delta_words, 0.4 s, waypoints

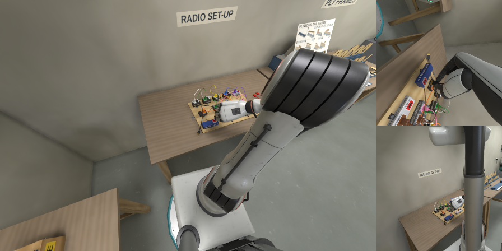R 194 606 514, -23 74 63, -94 0 -34, 0, tips 21 53 176, 23 84 178, 10 64 89, -14 60 80, -31 59 72. Base. Camera 715, 0 81 58, 100 0 0

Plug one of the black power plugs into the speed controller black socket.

R right 82 up 40 away 3 tipaway 2 ccw 1 tipleft 2t505535485i506464483m500500500r499501499l501500500 B500500500
